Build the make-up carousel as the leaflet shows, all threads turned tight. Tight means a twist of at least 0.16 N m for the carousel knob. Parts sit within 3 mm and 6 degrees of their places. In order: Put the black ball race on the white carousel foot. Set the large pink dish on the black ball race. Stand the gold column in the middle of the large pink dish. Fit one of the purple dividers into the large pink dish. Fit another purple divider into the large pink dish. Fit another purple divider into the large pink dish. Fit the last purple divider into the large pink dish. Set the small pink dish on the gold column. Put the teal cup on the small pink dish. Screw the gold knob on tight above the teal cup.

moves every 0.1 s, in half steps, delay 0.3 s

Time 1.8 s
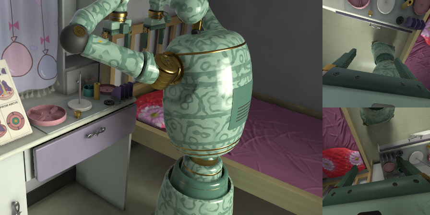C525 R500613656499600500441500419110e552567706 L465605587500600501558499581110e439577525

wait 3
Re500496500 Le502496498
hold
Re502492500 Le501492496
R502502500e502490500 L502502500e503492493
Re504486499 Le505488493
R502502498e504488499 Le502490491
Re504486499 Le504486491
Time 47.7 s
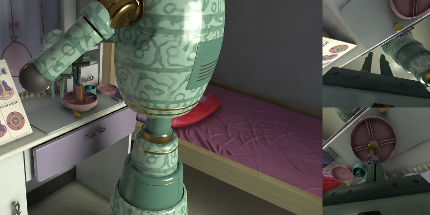C525 R417659630501600501419501441003e488596643 L412650567500600499599500516022e417601496

hold
hold
R497504496500484500500
R493508493500464500500
R488510488500450500500
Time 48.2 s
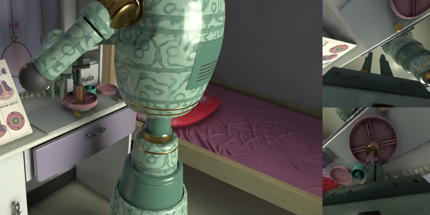C525 R417661630501600501419501442003e488597643 L412650567500600499599500516022e417601496

R487508484500442500500
R488504480500436500500
R490502477500432500500
R494500477500430500500
R496500476500432500500
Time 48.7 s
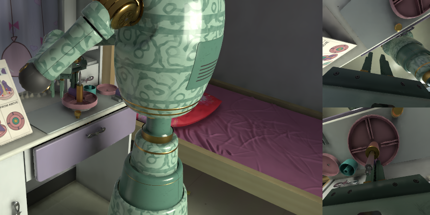C525 R414663627501600501454501411003e485595639 L412650567500600499599500516022e417601496

R498502478500434500500
R502502479500438500500
R505502481500446500500
R505502485498458500500
R503502491498476500500
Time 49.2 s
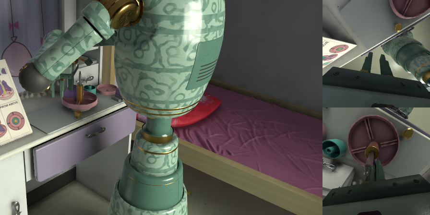C525 R413663621500600502514502401003e483594636 L412650567500600499599500516022e417601496

hold
hold
R502502500
hold
R502502500500500500517
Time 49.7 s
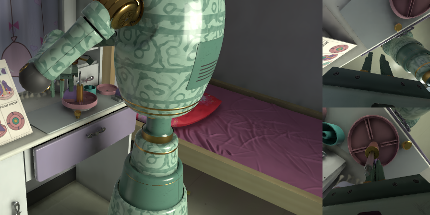C525 R414663619500600502534501406003e483595636 L412650567500600499599500516022e417601496

hold
hold
hold
R500494500
R500478500
R500458502
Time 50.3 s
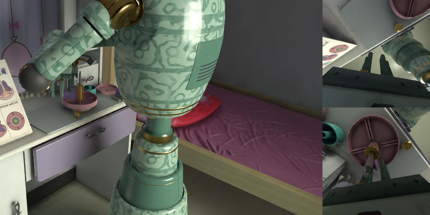C525 R414664619500600502534501406020e483595636 L412650567500600499599500516022e417601496

R499434506
R500420514500504500500
R506436544500514500500
R516466570500526498500
R544498576500538498500e543502561
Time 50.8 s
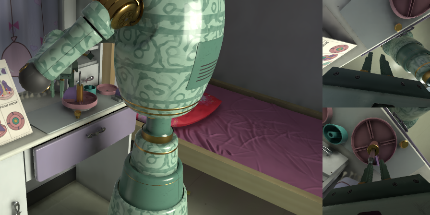C525 R414653619500600502534501406020e483592642 L412650567500600499599500516022e417601496

R570514565500546500500
R588522551500546500500
R595524542500544500500
R596524538500542498500
R598524538500542498500
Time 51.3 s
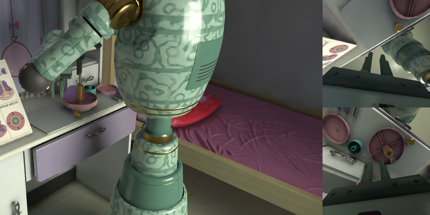C525 R425649636500600501503501400020e497594657 L412650567500600499599500516022e417601496

R596524536500540500500
R596524536500540500500
R591522535500540498500
R583522532500536498500
R563516523500526498500
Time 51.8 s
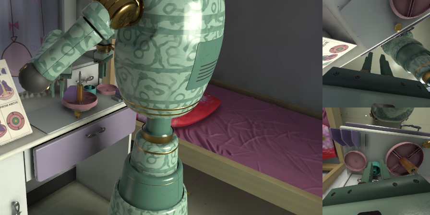C525 R450655646500600502465501406020e522597669 L412650567500600499599500516022e417601496

R542510517500518500500
R522504508
hold
hold
hold
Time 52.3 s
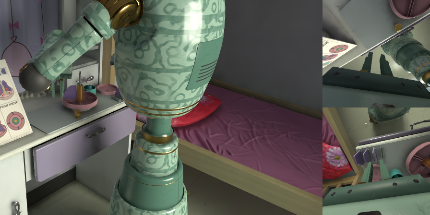C525 R467660653500600501442501418020e537595673 L412650567500600499599500516022e417601496

R500514500
R500530500
R500538498
R500538498500502500500
R502532500
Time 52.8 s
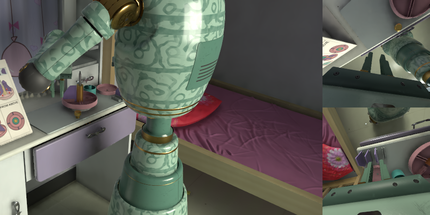C525 R467663653501600501442501418020e537596672 L412650567500600499599500516022e417601496

R502524500500500500500
R500512500
hold
hold
R500498500500500500480
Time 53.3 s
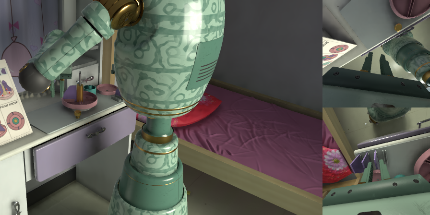C525 R467671653501600501442502419020e536599669 L412650567500600499599500516022e417601496

hold
R500500500
hold
R502496500
R502480500
R496464499500502500500
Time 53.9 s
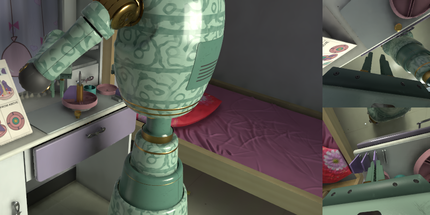C525 R467670653501600501442501419003e536599669 L412650567500600499599500516022e417601496

R472454489500510500500
R443454478500520500500
R421466467500528500500
R410476461500532500500
R406480460500534500500
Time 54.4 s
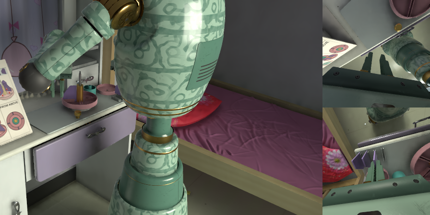C525 R463663652501600501438501422003e531597670 L412650567500600499599500516022e417601496

R406482462500534502500
R406482460500534502500
R406482462500534502500
R410484463500534502500
R419492468500530502500
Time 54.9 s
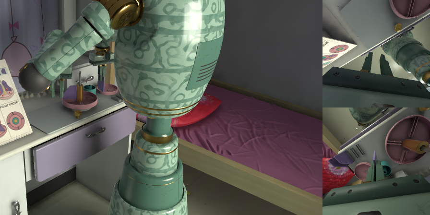C525 R439657642501600501417501444003e506598660 L412650567500600499599500516022e417601496

R447508477500520502500
R476522490
R493518497
R498506500
hold
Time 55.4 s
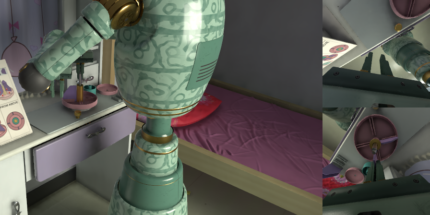C525 R420656633501600501406502466003e490595648 L412650567500600499599500516022e417601496

hold
R503504493
R506508487
R506510489
R503512495500498500500
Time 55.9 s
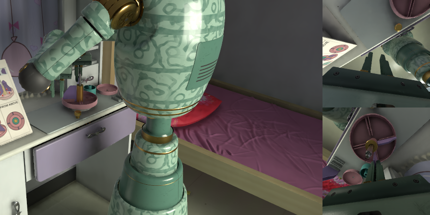C525 R419658633501600501406501466003e490595648 L412650567500600499599500516022e417601496

R502514498
R500512500
R500506500
hold
hold
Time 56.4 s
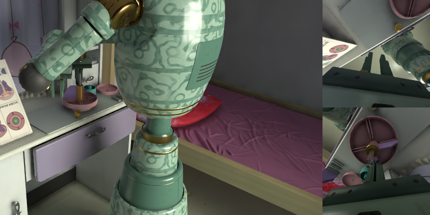C525 R420661632501600501406501465003e490597646 L412650567500600499599500516022e417601496

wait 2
R495504497500484500500
R491508494500464500500
R486508490500452500500
R484508489500444500500
R483506485500436500500
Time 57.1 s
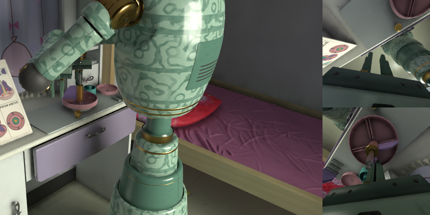C525 R419662631501600501409501458003e489596645 L412650567500600499599500516022e417601496

R485502482500432502500
R488502480500428502500
R490502477500428500500
R492502477500428500500
R496502476500430500500
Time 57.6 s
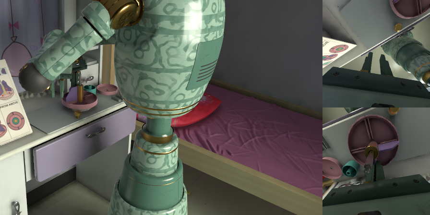C525 R415663627500600501447501415003e484594640 L412650567500600499599500516022e417601496

R500502476500434500500
R502502477500440500500
R505502481498448500500
R505502485498458500500
R505502493500476500500
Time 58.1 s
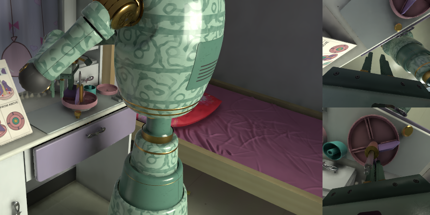C525 R413663621501600502509502400003e482593637 L412650567500600499599500516022e417601496

R504502497500492500500
R502502500
hold
R502502500500500500517
hold
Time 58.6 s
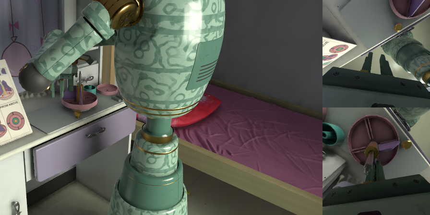C525 R414663619500600502534501406003e482594637 L412650567500600499599500516022e417601496

hold
hold
R500496502
R500482500
R500462500
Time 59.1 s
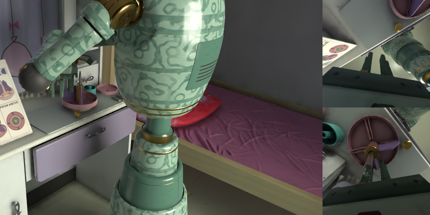C525 R414664619500600502534501406020e482594637 L412650567500600499599500516022e417601496

R501436504
R500420512500502500500
R503434540500512500500
R508460566500524500500
R534490575500534498500e536494557
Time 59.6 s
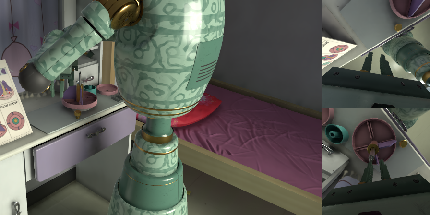C525 R414651620500600502533502406020e483591642 L412650567500600499599500516022e417601496

R561508568500536498500
R579518557500538500500
R586520548500538500500
R589520543500538500500
R590520541500536500500
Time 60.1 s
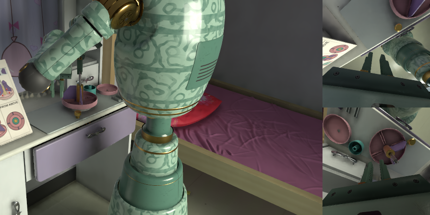C525 R425649637500600502505502400020e495591657 L412650567500600499599500516022e417601496

R590522541500536498500
R590522541500536498500
R590520541500536498500
R589520541500534500500
R584518538500532500500
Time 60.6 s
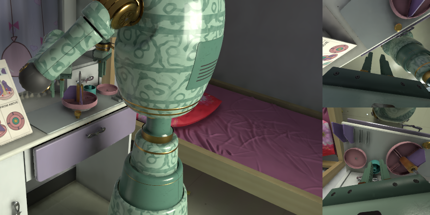C525 R449654649500600502471502404020e518594670 L412650567500600499599500516022e417601496

R575516535500530500500
R557512526500524498500
R538508518500514498500
R517504507500506500500
R507502503500502500500
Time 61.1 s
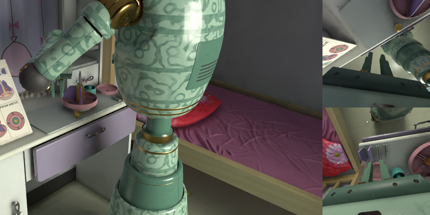C525 R469659658500600502445501417020e539591675 L412650567500600499599500516022e417601496

hold
hold
R500514500
R500528498
R502538498
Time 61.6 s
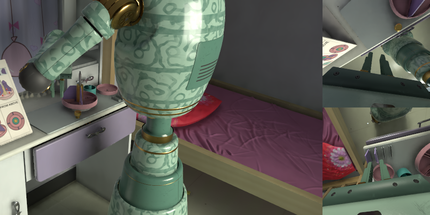C525 R472660659500600501442501418020e541591676 L412650567500600499599500516022e417601496

R502540500
R500534502
R500524500
hold
hold
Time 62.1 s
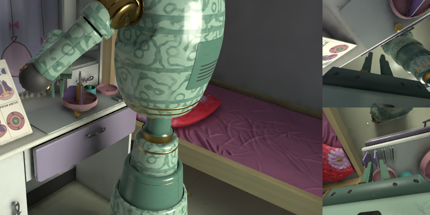C525 R472669660501600501442501418020e540594673 L412650567500600499599500516022e417601496

hold
R500500500500500500480
hold
hold
hold
R500490500
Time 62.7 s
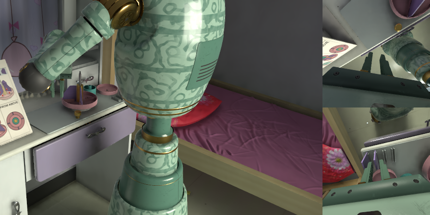C525 R472670659501600501442501418003e540595672 L412650567500600499599500516022e417601496

R500474500
R489460494500506500500
R466454482500512500500
R440460470500520500500
R422472463500526500500
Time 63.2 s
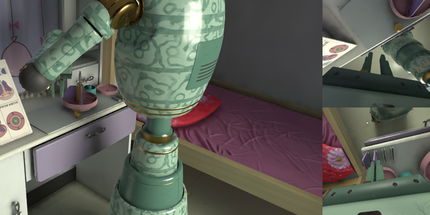C525 R471666659500600501441501419003e540593674 L412650567500600499599500516022e417601496

R415482458500528500500
R413484456500528500500
R413484456500528500500
R413484456500528502500
R413484456500530502500
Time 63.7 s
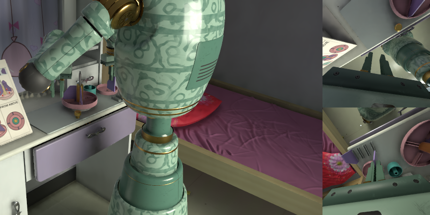C525 R451658649501600501424502435003e520596669 L412650567500600499599500516022e417601496

R415484458500530502500
R418486460500528502500
R420492461500528502500
R440504470500520502500
R467516484500510502500
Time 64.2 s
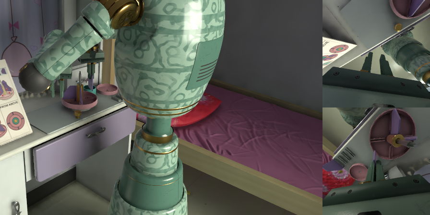C525 R428654638501600501409502458003e497594657 L412650567500600499599500516022e417601496

R489520496
R498512500
hold
hold
hold
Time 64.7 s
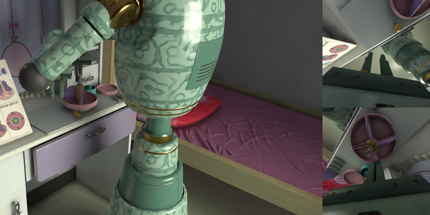C525 R419657634501600501406501467003e489594649 L412650567500600499599500516022e417601496

R505502493
R505506485
R504510487
R503512493
R502514500
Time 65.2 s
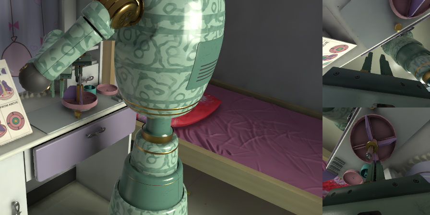C525 R419658632500600501406501466003e490594648 L412650567500600499599500516022e417601496

R502512500
R500506500
R500502500
hold
hold
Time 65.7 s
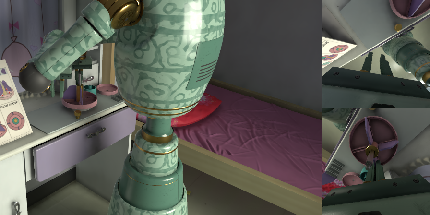C525 R420661631501600501406501466003e490595647 L412650567500600499599500516022e417601496

R496502499500486500500
R491506495500470500500
R488508492500458500500
R486510490500452500500
R486506488500446500500
R485500486500442500500
